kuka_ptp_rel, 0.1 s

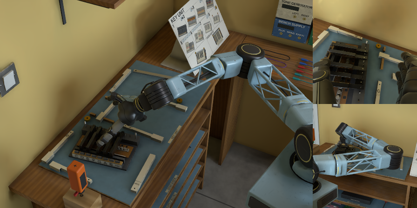R joints 36 93 97 120 -131 75 146, 768 267 101, 68 28 -68, 47 -88 11, 152, tips 0 -103 170, 30 102 172, 0 101 172, -30 101 172. Torso joints 450. Camera -124 1021 1223, 49 -57 -67, -76 -65 0

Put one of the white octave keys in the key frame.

PTP_REL {A1 0.59, A2 -0.41, A3 -0.09, A4 -2.86, A5 2.20, A6 -0.60, A7 -1.96}
SET_torso({t1 2.8})
